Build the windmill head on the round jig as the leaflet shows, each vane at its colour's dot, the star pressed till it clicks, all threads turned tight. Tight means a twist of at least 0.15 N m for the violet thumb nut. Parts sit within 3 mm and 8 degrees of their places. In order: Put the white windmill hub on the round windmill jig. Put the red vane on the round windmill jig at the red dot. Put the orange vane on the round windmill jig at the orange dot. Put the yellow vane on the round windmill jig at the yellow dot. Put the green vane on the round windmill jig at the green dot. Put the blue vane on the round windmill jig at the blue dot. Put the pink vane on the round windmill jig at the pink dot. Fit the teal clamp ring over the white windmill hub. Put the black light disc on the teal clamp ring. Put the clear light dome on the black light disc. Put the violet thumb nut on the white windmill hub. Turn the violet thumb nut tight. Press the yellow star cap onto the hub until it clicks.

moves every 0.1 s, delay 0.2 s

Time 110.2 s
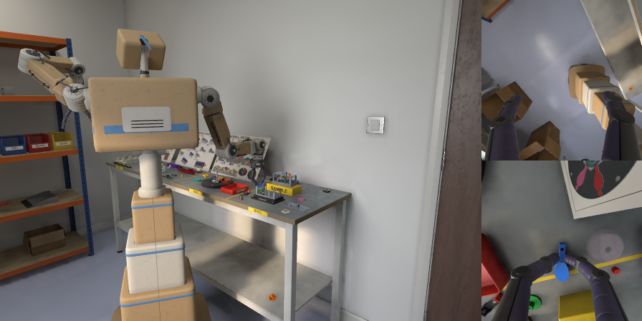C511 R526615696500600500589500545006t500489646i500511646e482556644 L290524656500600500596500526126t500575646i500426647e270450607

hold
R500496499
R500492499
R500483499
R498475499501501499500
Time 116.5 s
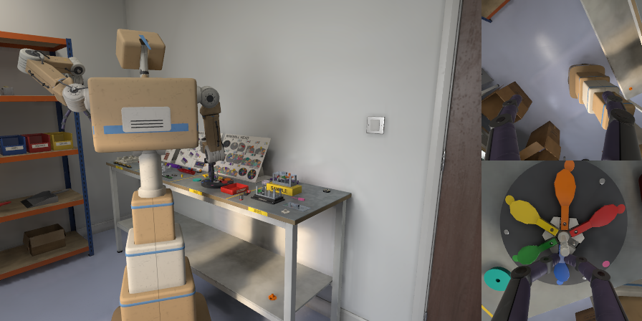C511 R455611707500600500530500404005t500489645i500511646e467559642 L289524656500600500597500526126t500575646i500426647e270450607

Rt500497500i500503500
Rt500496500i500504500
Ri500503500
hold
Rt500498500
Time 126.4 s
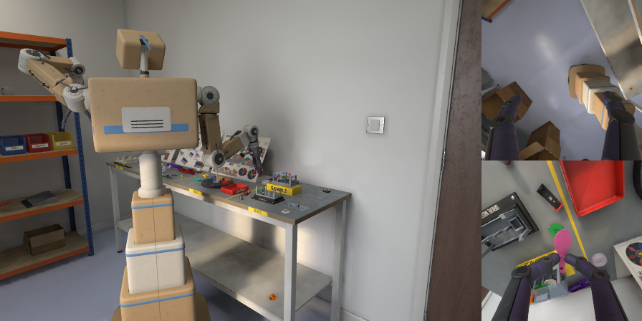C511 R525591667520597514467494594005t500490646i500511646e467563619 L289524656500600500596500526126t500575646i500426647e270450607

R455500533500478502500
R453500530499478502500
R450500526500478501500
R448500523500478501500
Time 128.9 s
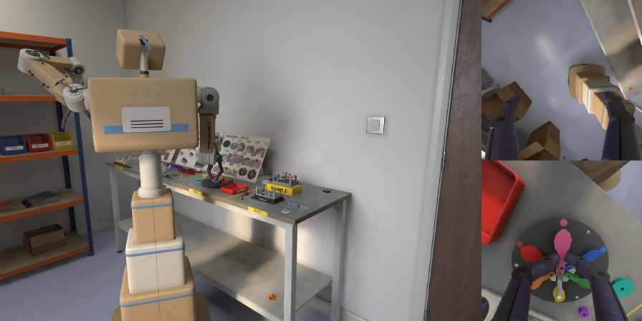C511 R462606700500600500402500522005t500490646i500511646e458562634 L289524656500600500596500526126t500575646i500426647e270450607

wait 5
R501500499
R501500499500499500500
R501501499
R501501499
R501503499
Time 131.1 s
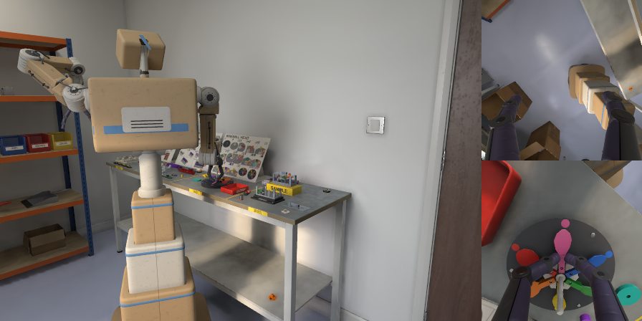C511 R462611700500600500402500521005t500490646i500511646e459562633 L289524656500600500596500526126t500575646i500426647e270450607

hold
hold
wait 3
Rt500509497i500486494
Rt500504499i500494498
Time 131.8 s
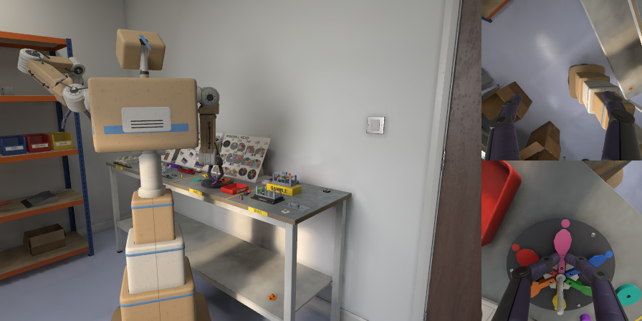C511 R462611700500600500402500521005t500490646i500511646e459562633 L289524656500600500597500526126t500575646i500426647e270450607

Rt500499500i500501500
Rt500497500i500503500
Rt500495500i500504500
Ri500504500
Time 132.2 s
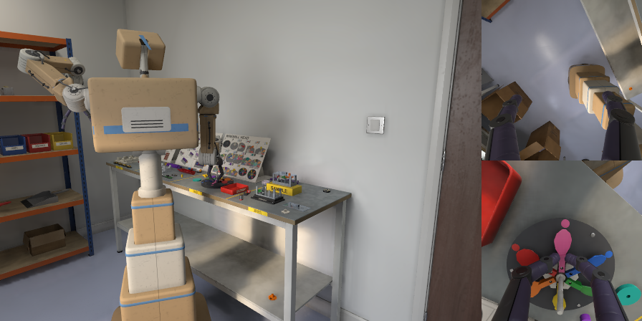C511 R462611700500600500402500521007t500489646i500512647e459562633 L289524656500600500596500526126t500575646i500426647e270450607

Rt500497500
Rt500498500i500503500
hold
R501497499
R500494499
R500486499503500500500t500499500
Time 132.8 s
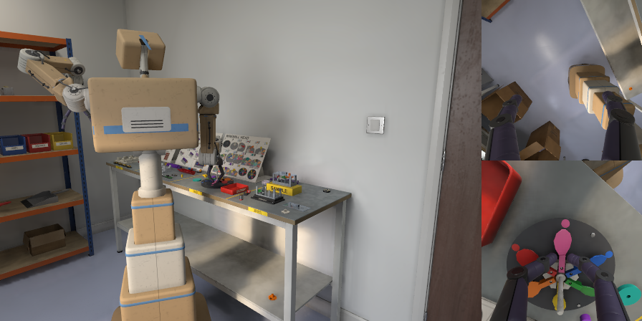C511 R462611700500600500402500521016t500484646i500516646e459562633 L289524656500600500596500526126t500575646i500426647e270450607

R501478499506500500500i500499500
R500469499510500501500
R498462500513501501500t500496500i500503500
R492465506513505502500t500484500i500516500
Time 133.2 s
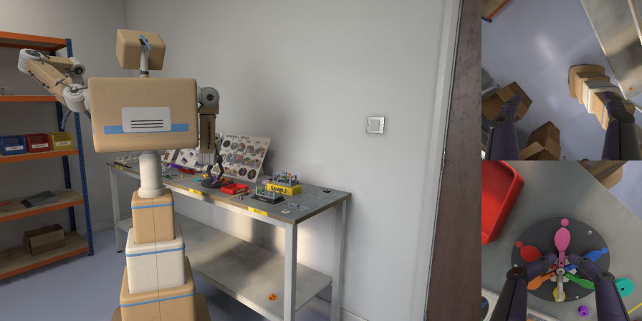C511 R462606700500600504402499521017t500483646i500517646e458562631 L289524656500600500596500526126t500575646i500426647e270450607

R486474514510509503500t500477500i500523500
R477486524504514504500
R470495532499518506500t500490500
R466499536496521506500
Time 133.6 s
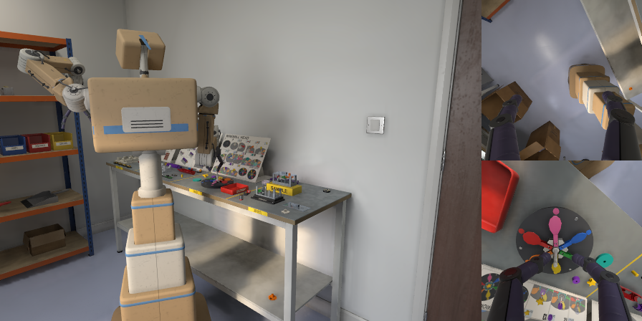C511 R459593703499598521404493527042t500470646i500528647e456562629 L289524656500600500596500526126t500575646i500426647e270450607

R463499538494523506500
R463499538493523504500
R463500538492522503500
R469506532493519502500
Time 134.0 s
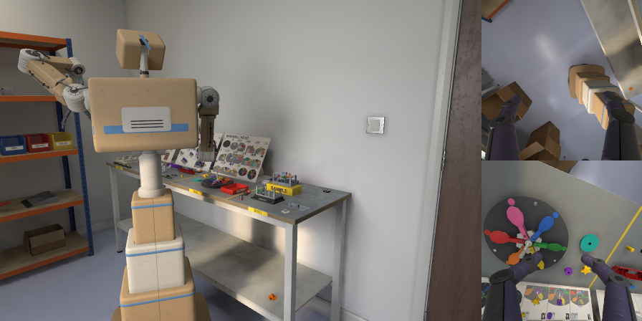C511 R447592715498598518414489549063t500460646i500539646e456559645 L289525656500600500597500526126t500575646i500426647e270450607

R475514525493515501500
R484521516494510500500
R492525508494505499500
R497522502
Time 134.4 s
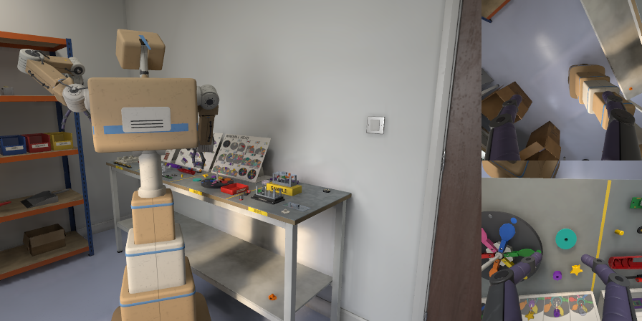C511 R432596731499600506434495575063t500460646i500540646e451549663 L289525656500600500597500526126t500575646i500426647e270450606

R500515499
R501508498500500501500
hold
hold
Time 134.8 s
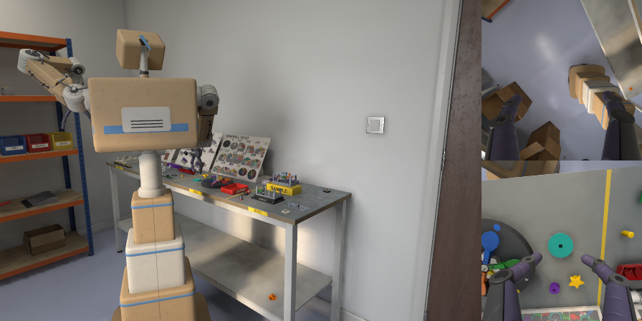C511 R430604734500600500438500578063t500460646i500540646e449545668 L289525656500600500597500526126t500575646i500426647e270450606

hold
hold
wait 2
R501499499500504500500
R501500498500508500500
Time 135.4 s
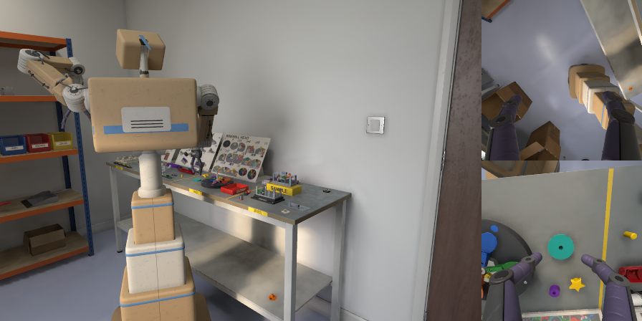C511 R430605733500600500438500578063t500460646i500540646e449545668 L289525656500600500596500526126t500575646i500426647e270450606

R501501498500513500500
R501503497500515500500
R501507498501514500500
R501510498501510500500
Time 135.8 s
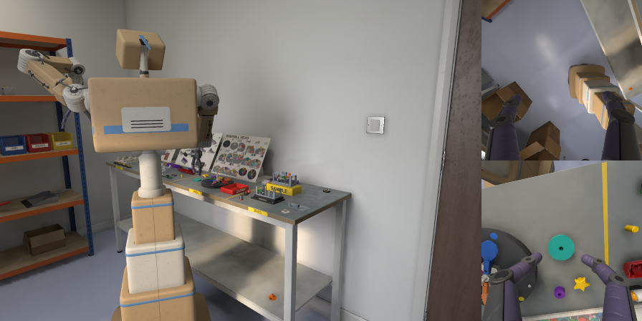C511 R430606733500600500449500586063t500460646i500540646e449545667 L289525656500600500596500526126t500575646i500426647e270450606

R501513498500506500500
R501514499
R501513499
R501510499
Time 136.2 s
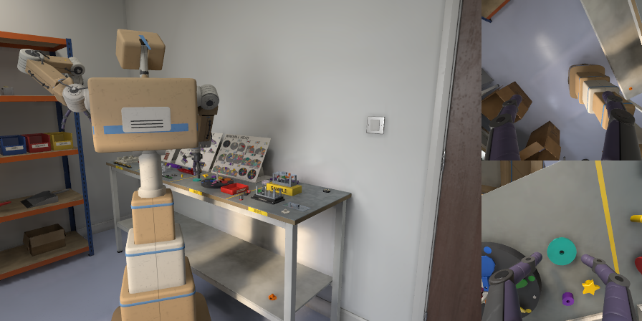C511 R430610733500600500460500591063t500460646i500540646e448545667 L289524656500600500597500526126t500575646i500426647e270450606

R501507499
R501504499
R501502498
R501502498
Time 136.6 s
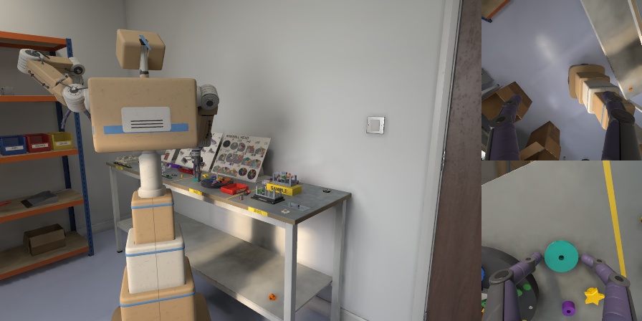C511 R430616733500600500460500592063t500460646i500539646e448544668 L289525656500600500597500526126t500575646i500426647e270450606

hold
hold
Rt500505500i500495501
hold
hold
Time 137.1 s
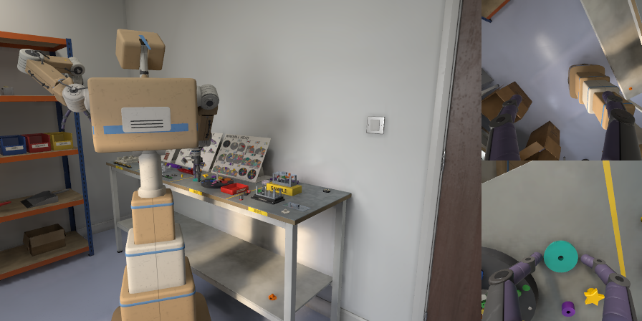C511 R430616733500600500460500592063t500460646i500539646e448544668 L289525656500600500596500526126t500575646i500426647e270450607

Rt500505500i500495500
Rt500505500i500495500
Ri500499500
Rt500505500
Rt500505500
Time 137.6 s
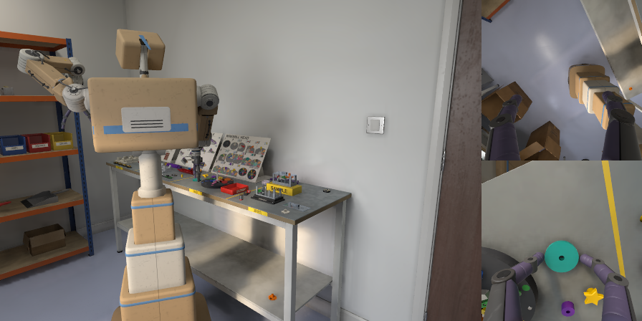C511 R430616733500600500460500592057t500464646i500537646e448544668 L289525656500600500596500526126t500575646i500426647e270450607

Rt500505500
Rt500506500i500499500
hold
Ri500499500
Rt500506499i500500501
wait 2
Rt500502499i500496500
Rt500505499i500492499
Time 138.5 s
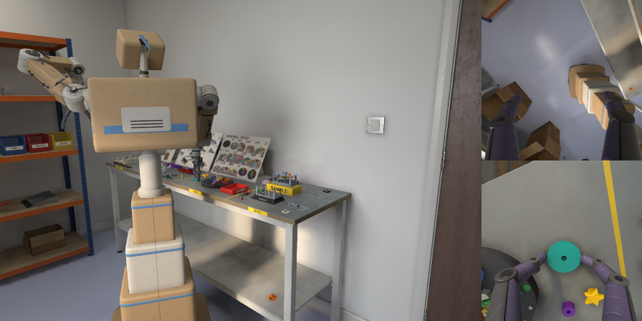C511 R430616733500600500460500592053t500469646i500538646e448544669 L289525656500600500596500526126t500575646i500426647e270450607

hold
Rt500506499
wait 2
R502498497
R502493497
R502485498
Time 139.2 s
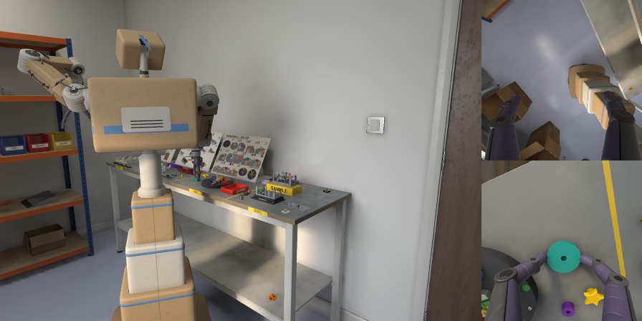C511 R429616733500600500460500592052t500469646i500537646e448544668 L289525656500600500596500526126t500575646i500426647e270450607

R501478499
R501469499
R501462499
R501461499
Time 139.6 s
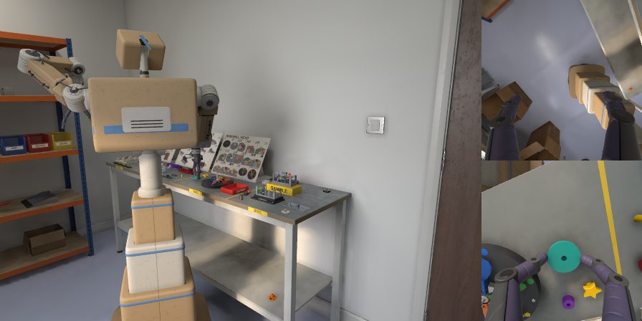C511 R430612733500600500460500592051t500469646i500537646e448545667 L289525656500600500597500526126t500575646i500426647e270450606

R501465499
R501473499
R501483499
R501491499
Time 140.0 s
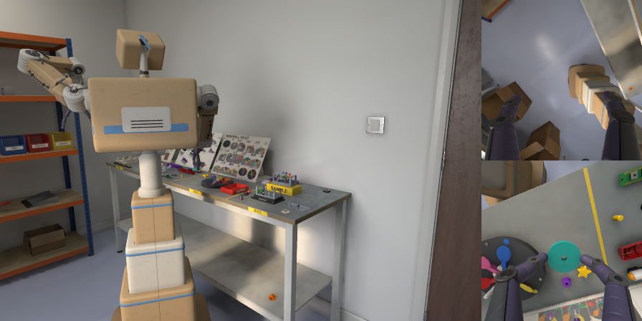C511 R430596733500600501460499592051t500470646i500537646e449545667 L289524656500600500596500526126t500575646i500426647e270450606

hold
hold
hold
B498499502
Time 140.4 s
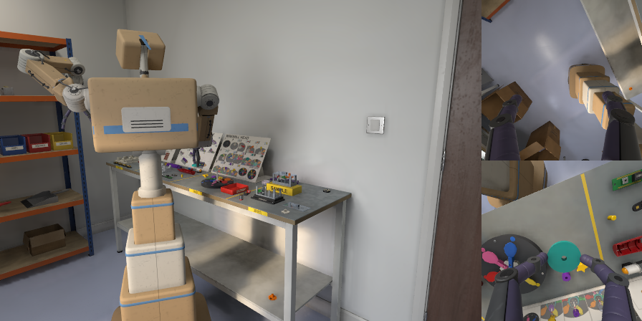C511 R430592733500600500460500592051t500470646i500537646e449544668 L289525656500600500597500526126t500575646i500426647e270450606

B491496508
B481492517
R503498497 B471488527
B462484535
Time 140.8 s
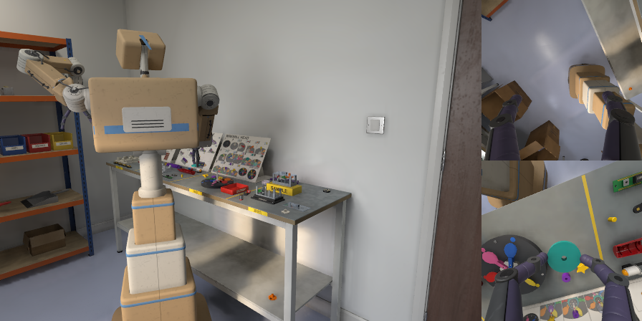C511 R429592732500600500458500591051t500470646i500537646e449544667 L290525653500600500596500528126t500575646i500426647e271450604

B454480543
B447476550
B442474554
B438472558
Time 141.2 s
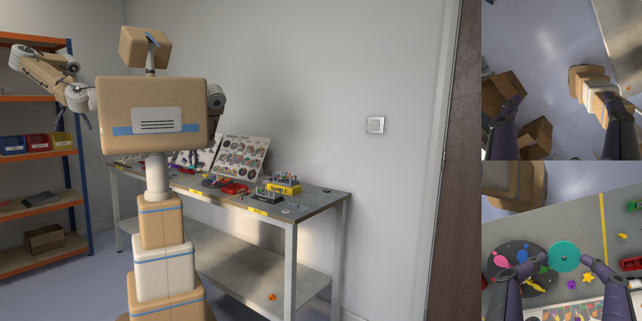C511 R426592720500600500449500586051t500470646i500537646e453545659 L296524626500600500593500538126t500575646i500426647e281450579

B435471561
B436471559
B437471558
B440473556
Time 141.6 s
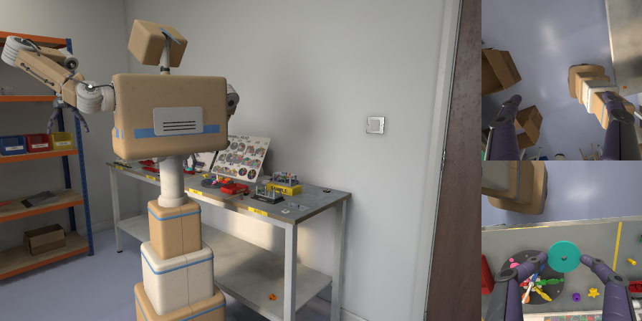C511 R424592702500600500435500576051t500470646i500537646e460545648 L312524588500600500585500553126t500575646i500426647e304450540

B445475552
B452478545
B458481539
B467486530
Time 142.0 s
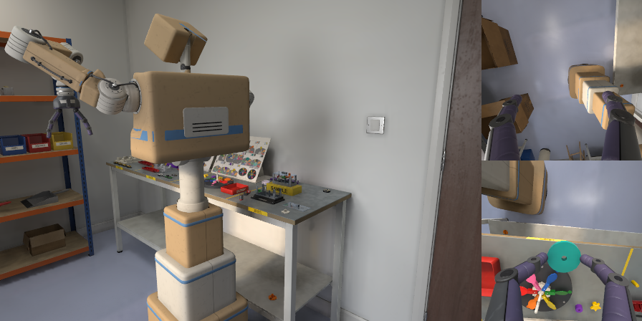C511 R425592686500600500424500565051t500470646i500537646e469544637 L332524556500600500576500565126t500575646i500426647e332450507

B477491521
B488495511
hold
hold
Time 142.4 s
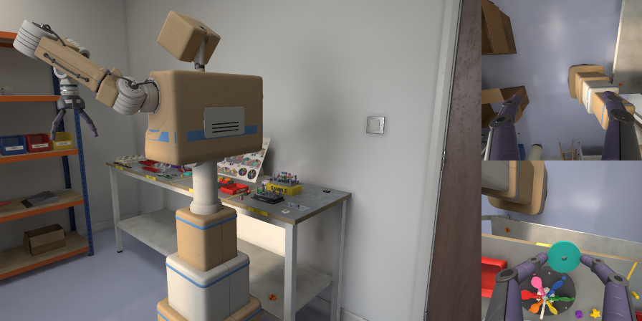C511 R427592677500600500419500559051t500470646i500537646e475544632 L344524541500600500570500571126t500575646i500426647e350450489

hold
hold
hold
hold
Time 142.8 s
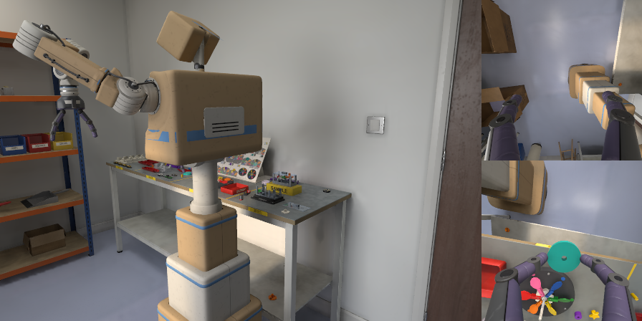C511 R426592678500600500419500559051t500470646i500537646e476544631 L343525541500600500570500571126t500575646i500426647e352450488

hold
R502499501
R505499503
R511499507
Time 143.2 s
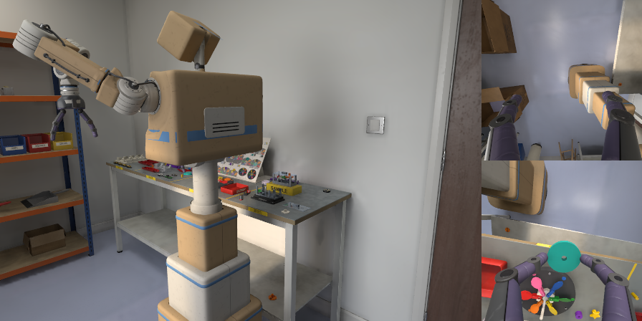C511 R427592677500600500419500559051t500470646i500537646e476544631 L344524541500600500570500571126t500575646i500426647e352450488

R519498514500501500500
R526498521
R533499528500502500500
R537500532
